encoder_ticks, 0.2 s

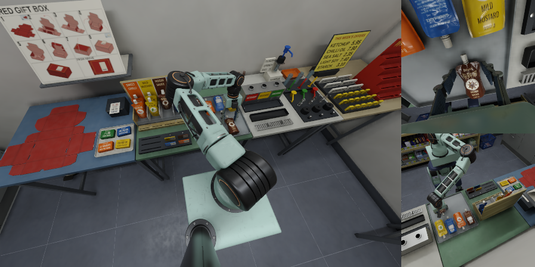R joints -24 86 -70 94 -104 -74 -66, 465 -175 30, -21 0 -98, 3 -100 0, 74. Torso joints 438. Base. Camera -15 121 758, 49 -10 -87, -20 -98 0
1771,3029,1256,3118,862,1206,1293,74,438,0,0,2048

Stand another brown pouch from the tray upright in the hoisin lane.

1774,3030,1256,3113,858,1202,1295,74,438,0,0,2048
